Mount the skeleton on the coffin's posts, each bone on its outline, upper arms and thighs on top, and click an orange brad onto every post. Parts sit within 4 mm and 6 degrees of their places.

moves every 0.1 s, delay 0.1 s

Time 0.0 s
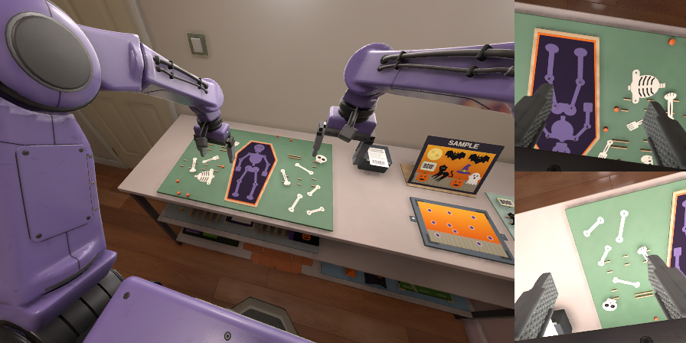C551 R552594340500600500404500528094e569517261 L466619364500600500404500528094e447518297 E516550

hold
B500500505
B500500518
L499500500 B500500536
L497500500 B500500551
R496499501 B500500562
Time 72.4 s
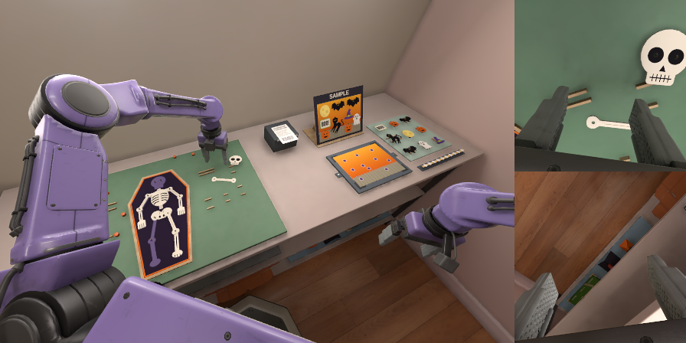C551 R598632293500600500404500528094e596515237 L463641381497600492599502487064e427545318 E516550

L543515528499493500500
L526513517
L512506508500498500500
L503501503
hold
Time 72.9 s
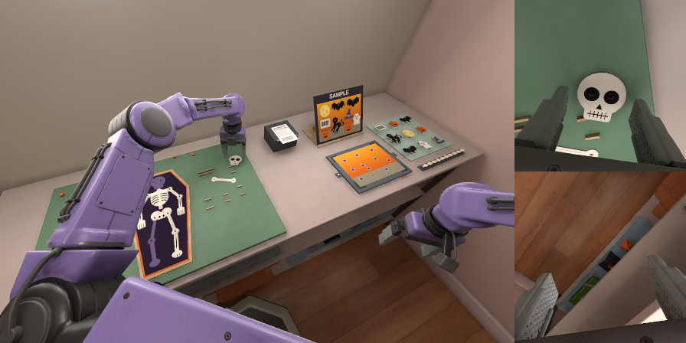C551 R598632293500600500404500528094e596515236 L477645389497599489600502494064e445560324 E516550

hold
L500505501
L500511501
L500514501499500500500
L500513501
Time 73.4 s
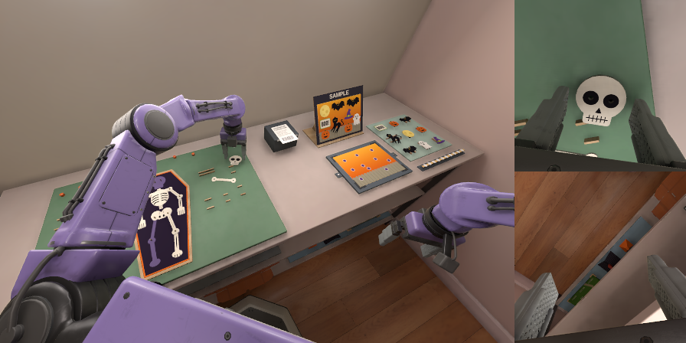C551 R598632293500600500404500528094e596515237 L477647390497599490600502494064e446561324 E516550

L500509500
hold
hold
hold
hold
L500500500500500500460
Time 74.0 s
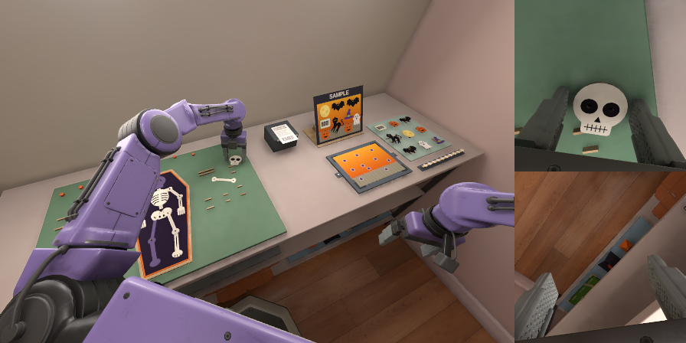C551 R598632293500600500404500528094e596515237 L477650390498599489600502494064e447564325 E516550

L500500500500500500460
L500500500500500500460
L500500500500500500490
L500498500500500500490
L500488500500500500490
L498476499
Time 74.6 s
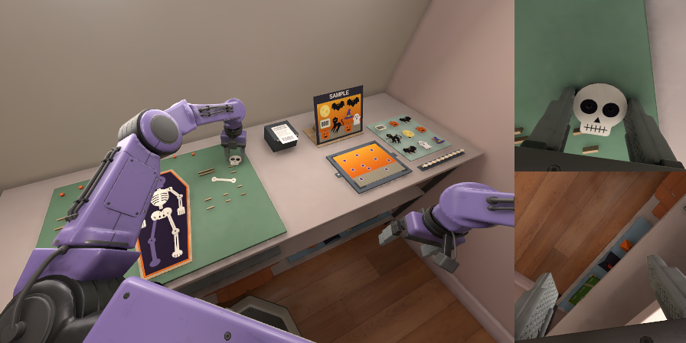C551 R598632293500600500404500528094e596515237 L477650390498599489600502494052e447564325 E516550

L487472495501497500500
L474476489502495500500
L456485482502492501500
L444492477502490501500
L436497474502489500500
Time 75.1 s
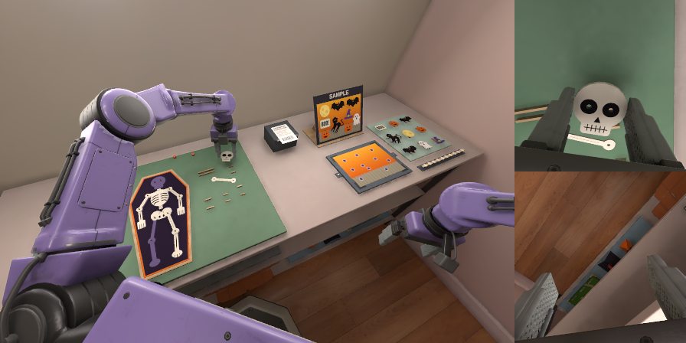C551 R598632293500600500404500528094e596515237 L467641386498600491600502501052e438553322 E516550

L434499473502488500500
L434500472502488500500
L434500472503488501500
L433500473503489501500
L433500473503489500500
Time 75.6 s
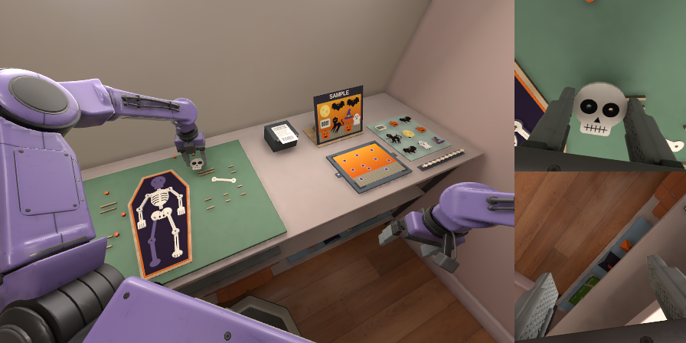C551 R598632293500600500404500528094e596515237 L438640375499600495598502519052e416541312 E516550

L433501473502489500500
L435503474502489500500
L442508477502490500500
L452512481502491500500
L467512487502494501500
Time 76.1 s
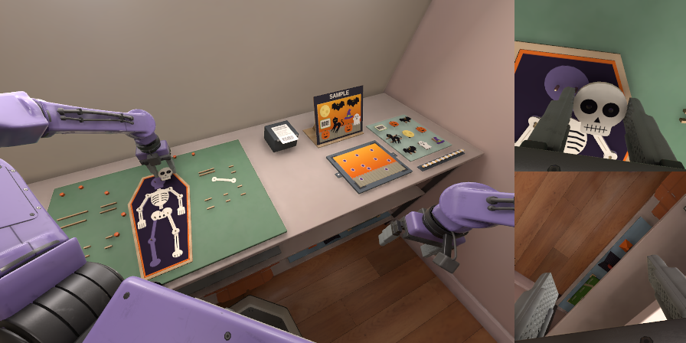C551 R598632293500600500404500528094e597515237 L411642364501600499594500534052e398538298 E516550

L479510492501496501500e489505492
L490506496
hold
hold
hold
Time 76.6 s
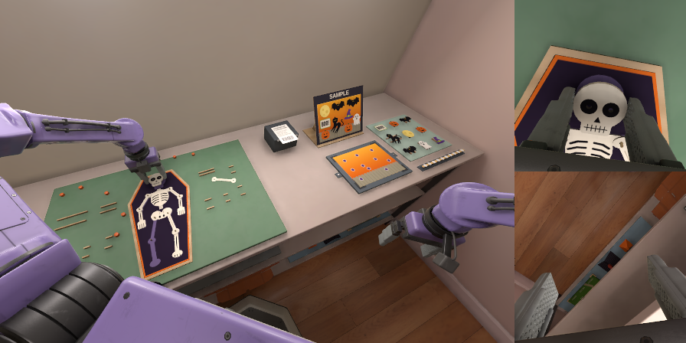C551 R598632293500600500404500528094e596515237 L404645361500600501592500539052e393540294 E516550

L500502501
L499504501
L499506501
L500507500
L500509500
L501509500
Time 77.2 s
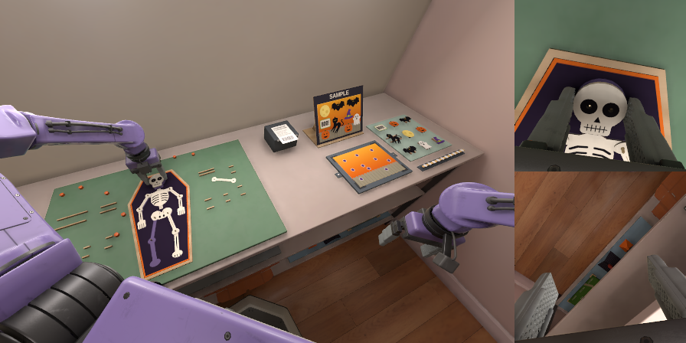C551 R598632293500600500404500528094e596515237 L404647361500600501592500538052e393541295 E516550

L500507500
hold
hold
hold
L500500500500500500510
hold
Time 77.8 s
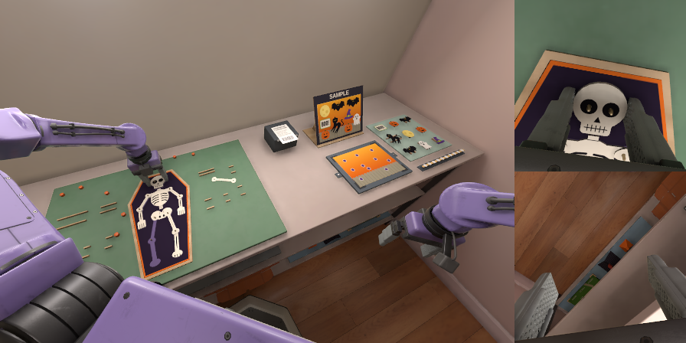C551 R598632293500600500404500528094e596515237 L404650361500600501592500539052e393542296 E516550

hold
hold
L500494500
L500483500
L509476495
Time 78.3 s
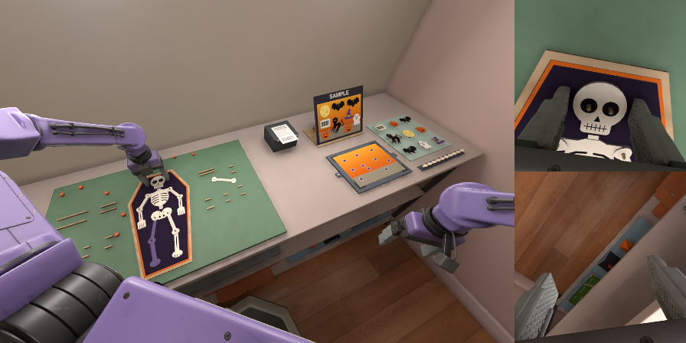C551 R598632293500600500404500528094e596515237 L404649361500600501592500539062e393542295 E516550

L525477487
L544480477
L560481470
L564481467
L560483469
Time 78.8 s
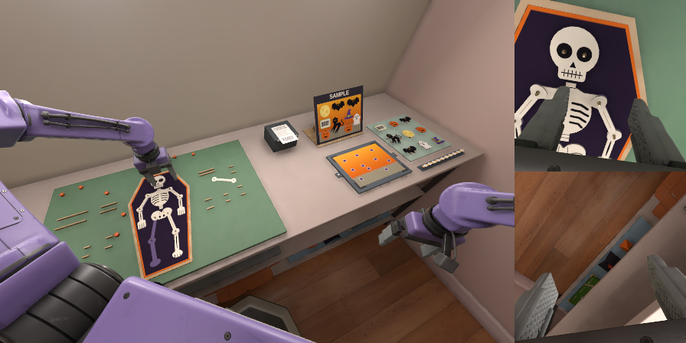C551 R598632293500600500404500528094e596515237 L419639353500600501592500539062e398532291 E516550

L545488476
L526493486
hold
hold
hold
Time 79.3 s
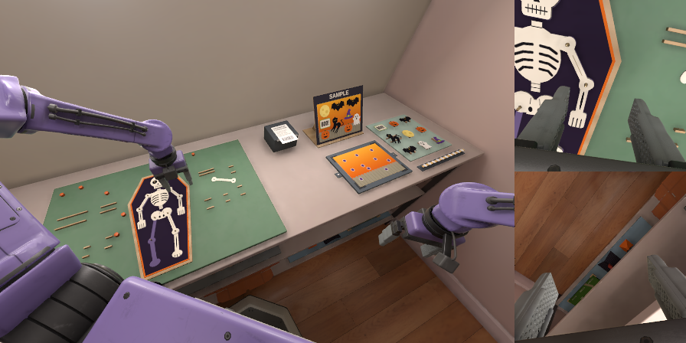C551 R598632293500600500404500528094e596515237 L434635346499600501592500539062e406524289 E516550

L500500500500500500500
B500500502
B500500509
B500500520
B500500531
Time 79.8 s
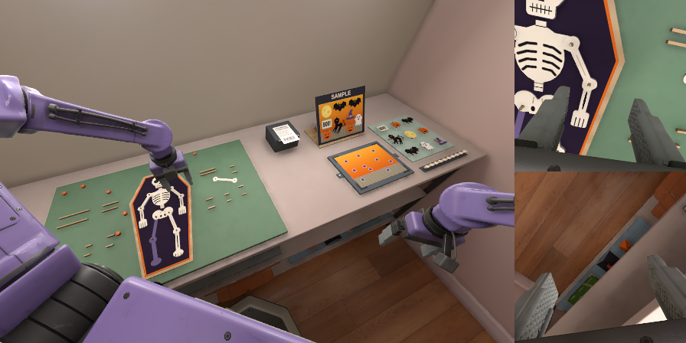C551 R597632293500600500404500528094e596515236 L434635346499600501592500539062e406524290 E516550

L498501500 B500500541
R499500501 B500500549
R499500501 L498500499 B500500557
B500500564
B500500570
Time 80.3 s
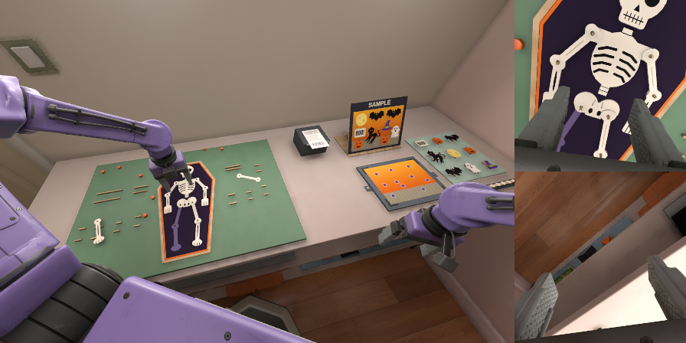C551 R597632293500600500404500528094e597515234 L433635346499600501592500539062e407524292 E516550

B500500575
B500500579
B500500581
R499500500 B500500581
B500500581
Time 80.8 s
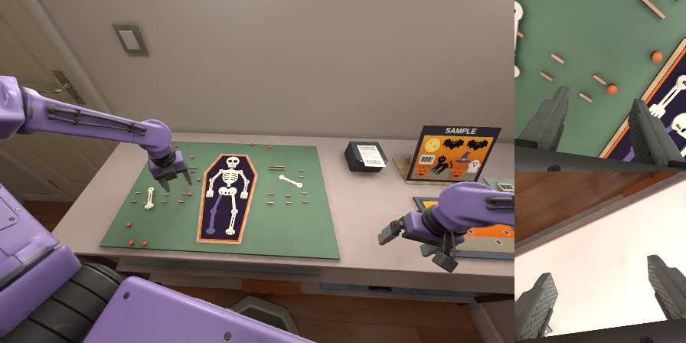C551 R597632293500600500404500528094e597515234 L433635345500600501592500539062e408524292 E516550

B500500579
B500500576
B500500571
B500500565
B500500557
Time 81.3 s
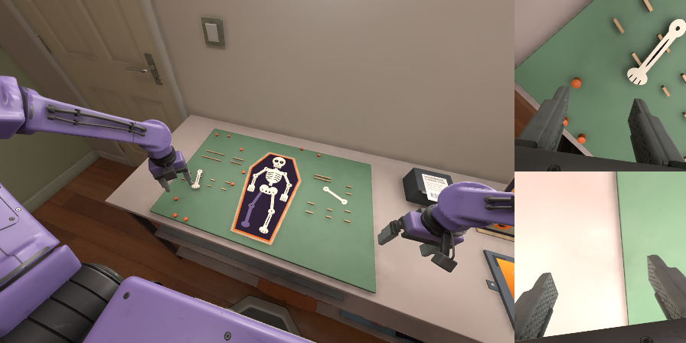C551 R597632293500600500404500528094e597515235 L433635345500600501592500539062e408524291 E516550

R501500499 B500500549
B500500541
L501500500 B500500532
B500500521
R501500499 B500500511
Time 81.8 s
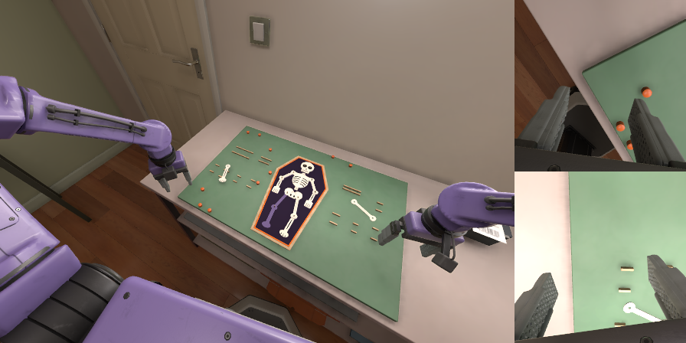C551 R597632293500600500404500528094e597515236 L433635345500600501592500539062e406524290 E516550

R502500499 L502499501
hold
hold
hold
hold
L510502508500505500460
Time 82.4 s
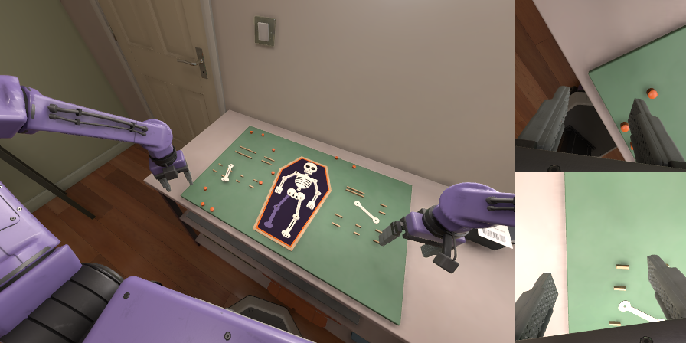C551 R598632293500600500404500528094e596515237 L434635346500600501592500539062e406524290 E516550

L523503516500510500500
L537506527500516500500
L546507534500521500500
L551508538500523500500
L553508539500524499500
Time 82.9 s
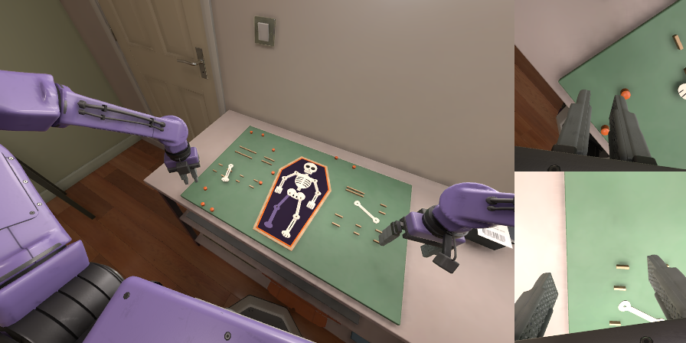C551 R598632293500600500404500528094e596515237 L444637354499600501597501523022e411528298 E516550

L554509538500524499500
L552511537500524499500
L546515533500522499500
L537517527500518499500
L523513517500511499500
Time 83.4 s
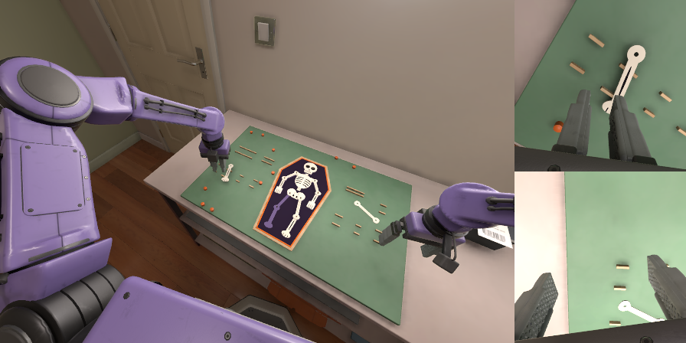C551 R598632293500600500404500528094e596515237 L466641370499600500599501488022e425539314 E516550

hold
L503501502501502499500
hold
hold
L499504501
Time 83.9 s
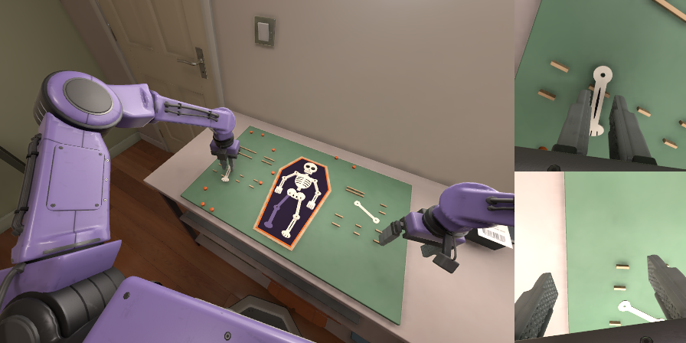C551 R598632293500600500404500528094e596515237 L472644374500600500597500478022e430544318 E516550

L498509501501500500500
L498513500
L498512500
L499508499
L500504500
